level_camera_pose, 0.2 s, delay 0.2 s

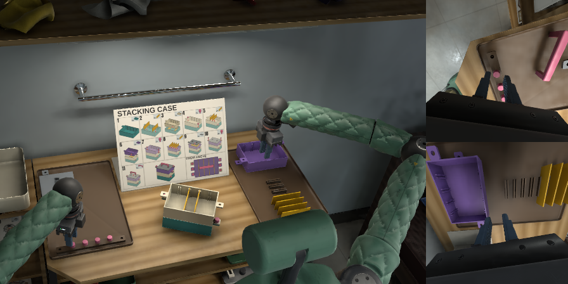R 346 1321 1561, -1 100 -1, 46 0 -89, 24. L -293 1399 1151, 0 100 0, 16 0 99, 28. Camera 1455, 7 64 77, 99 -11 0
R586830640499600499546500411024 L427850538500600500516500599028

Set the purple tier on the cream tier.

R594841652500600500533500406024
